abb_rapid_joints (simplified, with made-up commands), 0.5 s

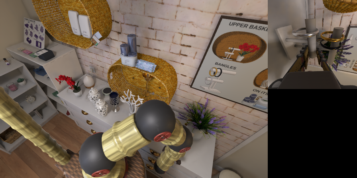R joints 47 54 82 52 -34 -82 -98, 499 -281 125, 95 -22 -24, 25 1 97, 27. Torso joints 533. Base. Camera -44 -173 1113, 63 33 -70, 46 -89 0
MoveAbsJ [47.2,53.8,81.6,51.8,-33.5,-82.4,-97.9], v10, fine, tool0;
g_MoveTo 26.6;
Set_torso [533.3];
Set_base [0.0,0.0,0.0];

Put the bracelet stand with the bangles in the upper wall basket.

MoveAbsJ [54.0,41.1,86.5,62.4,-40.1,-84.4,-100.3], v150, fine, tool0;
g_MoveTo 17.1;
Set_base [0.0,-0.1,0.0];
